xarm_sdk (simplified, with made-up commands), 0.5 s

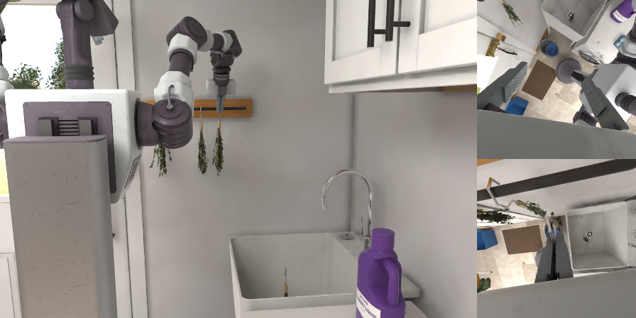R 636 -367 883, 36 4 -93, 10 -100 -1, 3. L 356 20 1129, 13 -30 -94, -96 -28 -4, 104. Camera -876 -302 932, 98 -9 -15, -9 -100 -1
right.set_servo_cartesian([636.1, -366.8, 883.3, -179.7, -21.5, 5.4])
right.set_gripper_position(21)
left.set_servo_cartesian([356.5, 20.0, 1129.2, -177.3, -19.2, -74.4])
left.set_gripper_position(850)

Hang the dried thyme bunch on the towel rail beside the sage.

right.set_servo_cartesian([647.3, -358.8, 897.7, -179.8, -21.9, -7.6])
right.set_gripper_position(0)
left.set_servo_cartesian([356.6, 19.8, 1129.2, -177.4, -19.3, -74.4])
